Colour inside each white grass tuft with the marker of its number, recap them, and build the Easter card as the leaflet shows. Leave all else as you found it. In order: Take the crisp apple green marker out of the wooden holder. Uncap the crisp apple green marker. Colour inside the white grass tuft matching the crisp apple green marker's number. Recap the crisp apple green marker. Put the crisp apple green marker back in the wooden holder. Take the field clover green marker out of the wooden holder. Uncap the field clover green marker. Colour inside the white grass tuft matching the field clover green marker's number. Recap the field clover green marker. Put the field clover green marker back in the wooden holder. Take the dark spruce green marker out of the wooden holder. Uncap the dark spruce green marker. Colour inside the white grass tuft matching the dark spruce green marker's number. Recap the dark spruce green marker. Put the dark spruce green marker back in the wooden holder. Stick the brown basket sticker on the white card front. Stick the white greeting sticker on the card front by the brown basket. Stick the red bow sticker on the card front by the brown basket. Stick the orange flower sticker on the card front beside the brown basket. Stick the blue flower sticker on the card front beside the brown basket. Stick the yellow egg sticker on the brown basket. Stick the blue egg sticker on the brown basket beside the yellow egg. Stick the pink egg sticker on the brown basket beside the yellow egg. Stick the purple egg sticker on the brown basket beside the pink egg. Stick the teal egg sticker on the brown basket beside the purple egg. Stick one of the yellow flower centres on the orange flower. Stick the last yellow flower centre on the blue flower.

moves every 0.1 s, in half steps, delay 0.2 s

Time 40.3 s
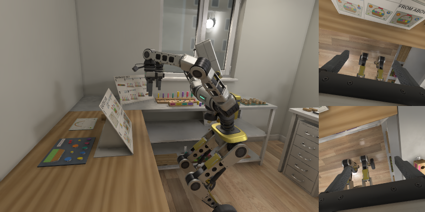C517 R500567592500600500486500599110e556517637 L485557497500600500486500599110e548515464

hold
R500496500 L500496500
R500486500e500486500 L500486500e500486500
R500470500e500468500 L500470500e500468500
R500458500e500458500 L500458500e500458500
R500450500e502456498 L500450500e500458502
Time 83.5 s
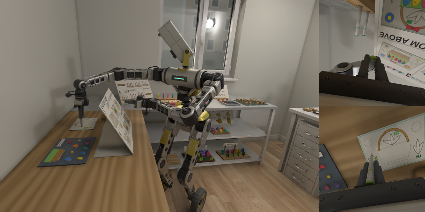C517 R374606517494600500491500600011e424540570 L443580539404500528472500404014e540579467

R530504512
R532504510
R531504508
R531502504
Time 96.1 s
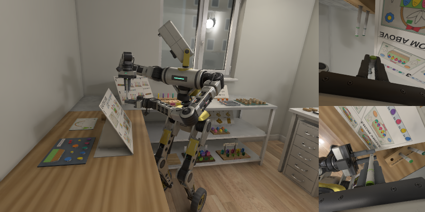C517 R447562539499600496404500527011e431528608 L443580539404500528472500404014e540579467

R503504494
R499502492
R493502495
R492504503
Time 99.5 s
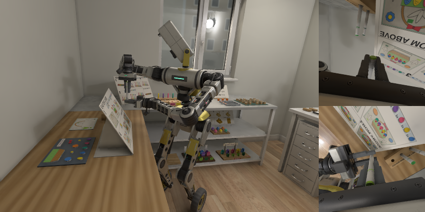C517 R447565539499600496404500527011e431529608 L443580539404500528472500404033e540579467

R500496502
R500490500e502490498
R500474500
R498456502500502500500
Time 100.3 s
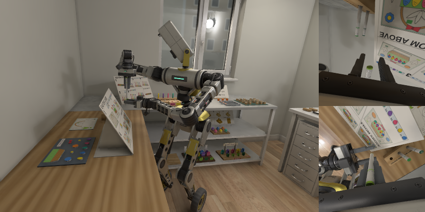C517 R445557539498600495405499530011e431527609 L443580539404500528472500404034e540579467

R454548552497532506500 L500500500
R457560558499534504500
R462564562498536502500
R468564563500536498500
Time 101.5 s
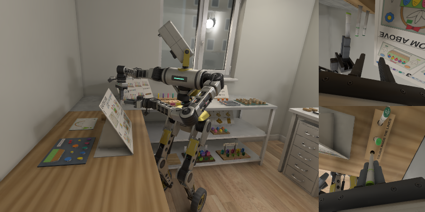C517 R430587568496600498441500581011e453544637 L443580539404500528472500404034e540579467

hold
hold
R500508500
R500516500
R500526500
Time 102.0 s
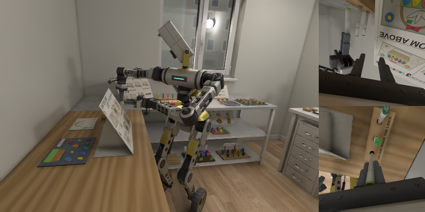C517 R430588568497600497442500581011e453544637 L443580539404500528472500404034e540579467

R500532500
R498536500
R500538500e502504500
R500542500e499504496
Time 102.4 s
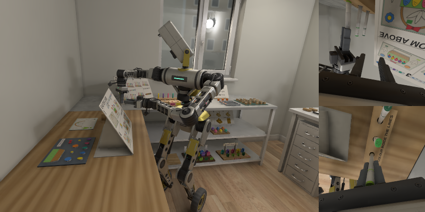C517 R430594568497600498442500581011e454544638 L443580539404500528472500404034e540579467

R500540500e500502498
R500530500
R500516500
R500506500
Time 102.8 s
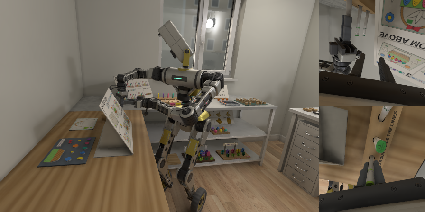C517 R430603568497600498442500581011e454544638 L443580539404500528472500404034e540579467

hold
hold
R500500500500500500521
hold
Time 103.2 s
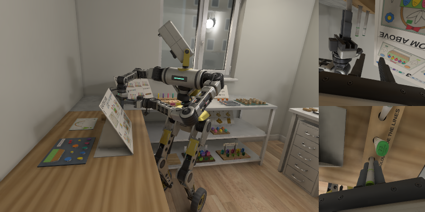C517 R430604568497600497442500581011e454544638 L443580539404500528472500404034e540579467

hold
hold
R500496500
R500488500
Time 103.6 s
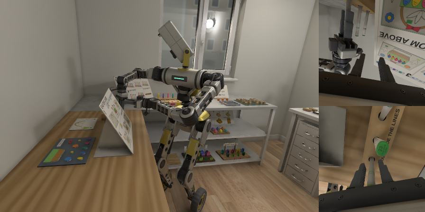C517 R430604568497600497442500581032e454544638 L443580539404500528472500404034e540579467

R500472500
R500454500
R500438500
R500428500
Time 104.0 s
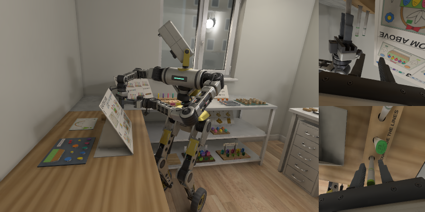C517 R430600568497600497442500581032e454544638 L443580539404500528472500404034e540579467

R494428497
R481438494498500502500e484502488
R463458493497500506500e484502486
R444478491495500509500
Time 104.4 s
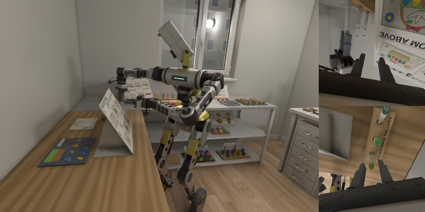C517 R429585567496600497442500581032e452544636 L443580539404500528472500404034e540579467

R442494489493500509500
R454500490495500509500
R473502495497500506500
R490500497
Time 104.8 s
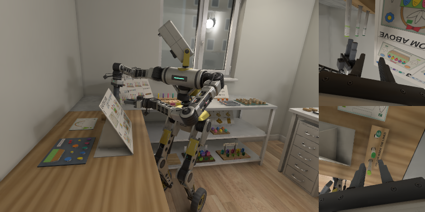C517 R418581566490599493442500581032e449543634 L443580539404500528472500404034e540579467

R498500500
hold
hold
R500514500
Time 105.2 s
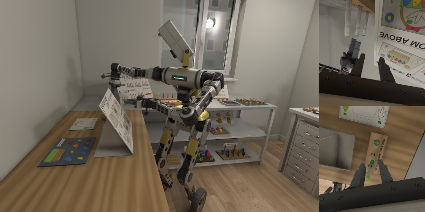C517 R416581565488599492442500581032e449543634 L443580539404500528472500404034e540579467

R500528500
R500546500
R500560500
R500568500e507506505
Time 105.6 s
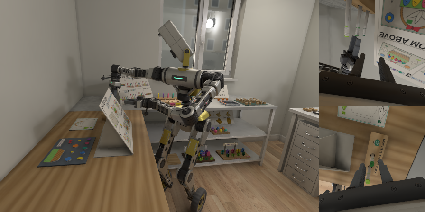C517 R416587565488599492442500581032e450543635 L443580539404500528472500404034e540579467

R500566500
R500554500
R500540500
R500524500
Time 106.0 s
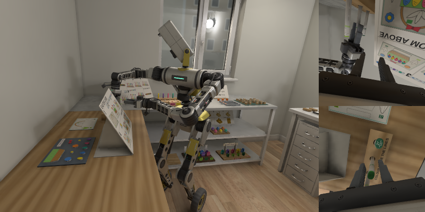C517 R416600565489599492442500581032e451543636 L443580539404500528472500404034e540579467

R500514500
R500506500
hold
hold
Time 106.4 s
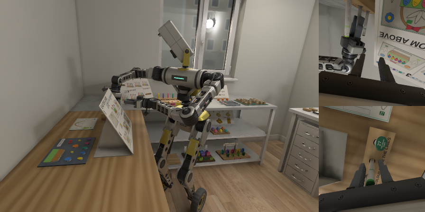C517 R416604565488599492442500581032e451543635 L443580539404500528472500404034e540579467

R500500500500500500468
hold
hold
hold
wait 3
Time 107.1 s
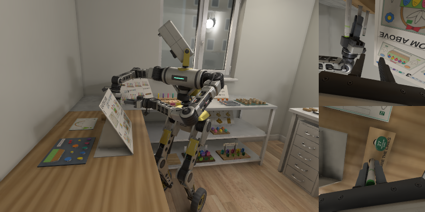C517 R416604565488599492442500581013e451543635 L443580539404500528472500404034e540579467

hold
R500490500
R500480500
R500462500
R500446500
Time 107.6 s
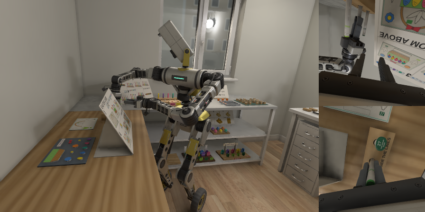C517 R416602565488599492442500581013e451543635 L443580539404500528472500404034e540579467

R504432497
R507426495500496498500e493504495
R516426486502486498500e484500488
R527430476502478498500e477492481
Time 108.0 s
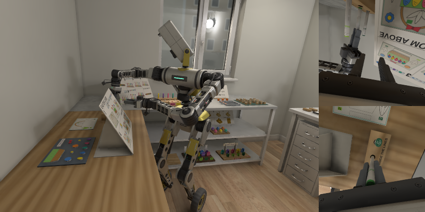C517 R416588565489599491441500581013e451543635 L443580539404500528472500404034e540579467

R540432464502472498500e470488472
R547430457500466498500
R551430455500464498500
R552430453500466500500
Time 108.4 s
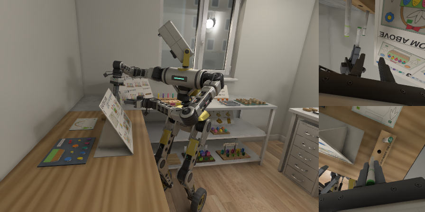C517 R424573558492599490426500567013e445541630 L443580539404500528472500404034e540579467

R556432450500464502500
R558440448498464500500
R559452446498468500500
R558466448500470500500
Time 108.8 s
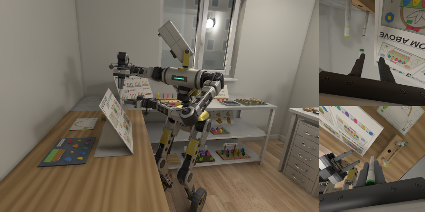C517 R436558547494599488410500545013e436533619 L443580539404500528472500404034e540579467

R545490458500476500500
R531510472498486498500
R515518488498494498500
R503518496
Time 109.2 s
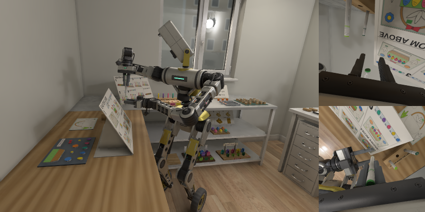C517 R446555538496599487404500529013e432527610 L443580539404500528472500404034e540579467

R500512500
hold
hold
hold
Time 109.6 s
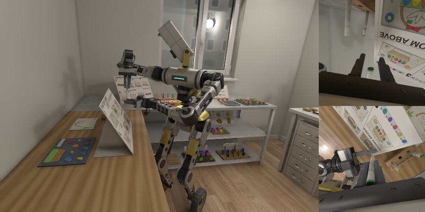C517 R447558537496599486404500528013e432528611 L443580539404500528472500404034e540579467

R500508500
R500516500
R500526500
R500530502
R500528502
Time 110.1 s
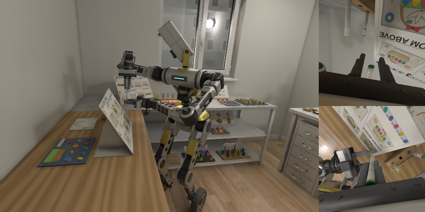C517 R447561537496599487404500528013e432529611 L443580539404500528472500404034e540579467

R500520500
R500510500
hold
hold
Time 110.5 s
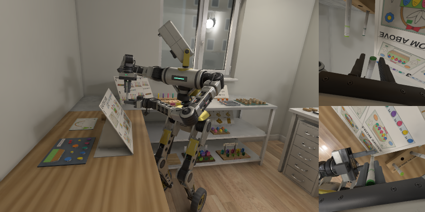C517 R447565538496599486404500528013e433531613 L443580539404500528472500404034e540579467

L500500500500500500466
hold
hold
hold
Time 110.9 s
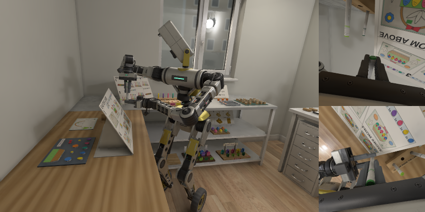C517 R447565538496599486404500528013e433531613 L443580539404500527473500404014e540579467

hold
R500496500
R500492500
R500486500
R500482498
R500476498
R500476500
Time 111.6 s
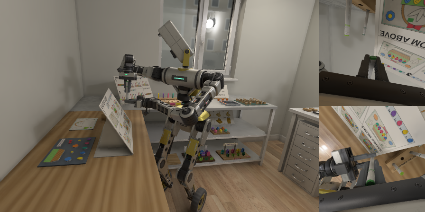C517 R447564538496599486404500528013e432530612 L443580539404500527473500404014e540579467

R500476502
R500478502
R500486500
hold
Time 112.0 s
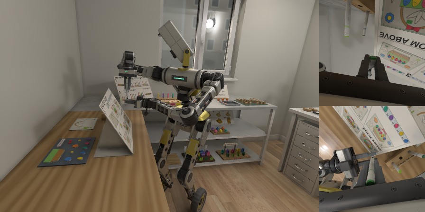C517 R447559538496599486404500528013e432529611 L443580539404500528472500404014e540579467

hold
hold
R496486497500500502500e500488498
R491470493499502504500
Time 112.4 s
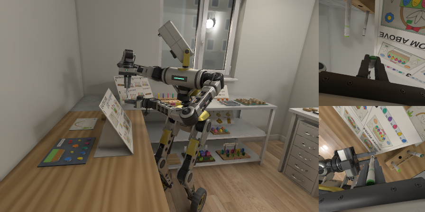C517 R447557538496599486404500528013e432528611 L443580539404500528472500404014e540579467

R480450483493506507500
R464436472489510511500
R445430465486514516500
R432434461484518518500
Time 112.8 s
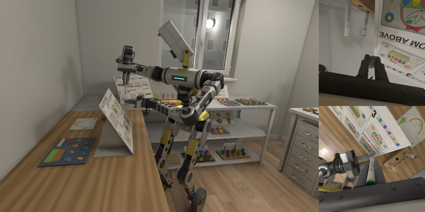C517 R442547534491598482405497532013e431524607 L443580539404500527473500404014e540579467

R420446462486522516500
R411462467489526510500
R406482476492530503500e498488484
R403500483496530499500
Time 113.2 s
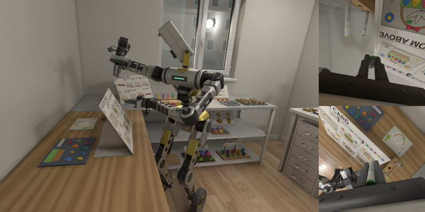C517 R425536526477594476412491547013e430520601 L443580539404500527473500404014e540579467

R406518490501530494500
R409536496505532489500
R413550501504532485500
R418560507506532485500
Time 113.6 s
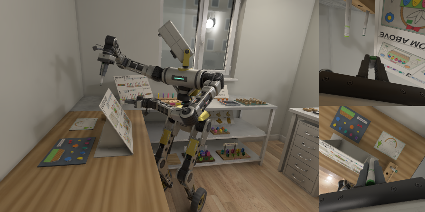C517 R405538524477596481425495566013e429519597 L443580539404500527473500404014e540579467

R424568508506530485500
R429572509506530485500
R435576511506530485500
R439580512506528487500
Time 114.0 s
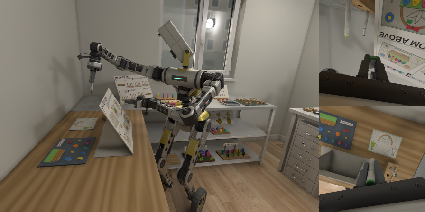C517 R388552525485598490442500582013e427522592 L443580539404500527473500404014e540579467

R443584510505528489500
R445586511505528493500
R449588511503528496500
R455588508502530500500e494520471
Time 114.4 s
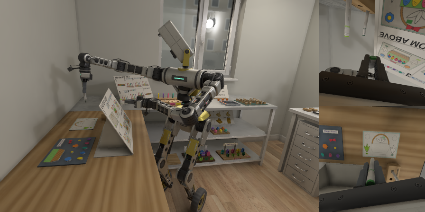C517 R376570528493600497461500592013e425527585 L443580539404500527473500404014e540579467

R458592506501530504500
R462590503499528508500
R470584502497524508500
R480568501497518508500
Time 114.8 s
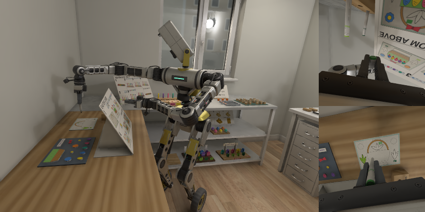C517 R366590529491600499482499598013e424533579 L443580539404500528472500404014e540579467

R488546502497510506500
R494526501
R500510500
R502502498500500500500
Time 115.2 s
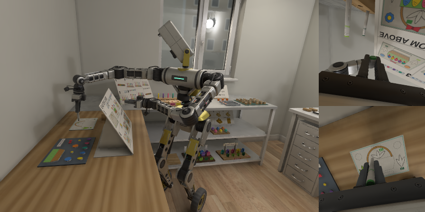C517 R363601530486599499491500600013e424537578 L443580539404500528472500404014e540579467

hold
hold
R500508500
R500514500
R500518500
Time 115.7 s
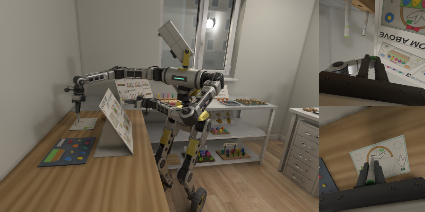C517 R363602529486599499491500600013e424538578 L443580539404500528472500404014e540579467

R500520500
R498520500
R498518500
R500512500
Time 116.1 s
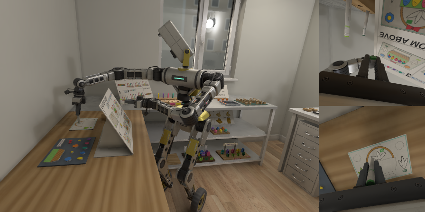C517 R363606529486599499491500600013e424539577 L443580539404500528472500404014e540579467

hold
hold
R508504511
R513504520
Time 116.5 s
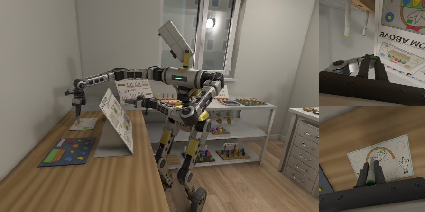C517 R363607530486599499491500600013e424540577 L443580539404500528472500404014e540579467

R514504530
R512504531
R510500531
R507496523
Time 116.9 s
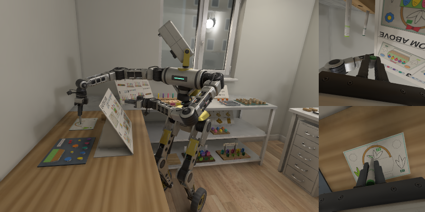C517 R366607534486599498491501600013e424539585 L443580539404500528472500404014e540579467

R493492491
R480488458
R485500464
R496514488
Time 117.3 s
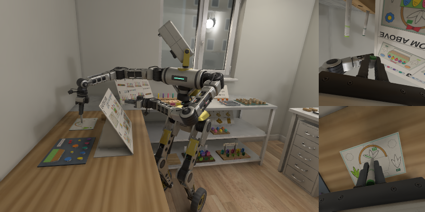C517 R364606533487599498491500600013e424539582 L443580539404500527473500404014e540579467

R504512512
R509504521
R512500529
R507496525
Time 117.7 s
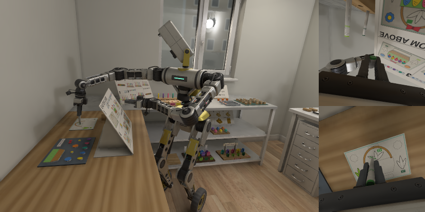C517 R365607533486599498491501600013e424539583 L443580539404500528472500404014e540579467

R483490506
R460490489
R468502488
R489514495
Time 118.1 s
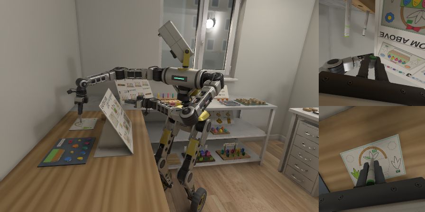C517 R362606535487599499491500600013e424539581 L443580539404500527473500404014e540579467

R510510501
R525504503
R529504506
R529504508
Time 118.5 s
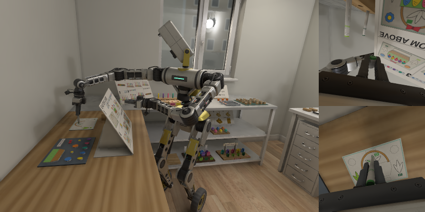C517 R362607535485599499491500600013e424540582 L443580539404500528472500404014e540579467

R530500510
R523496507
R486490500
R453488492
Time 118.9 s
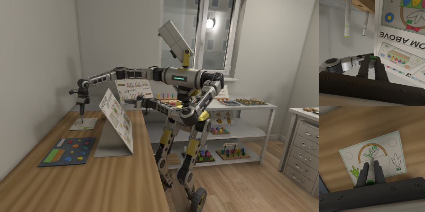C517 R368607536486599499491500600013e425539588 L443580539404500528472500404014e540579467

R460502491
R487514496
R510512503
R523504505
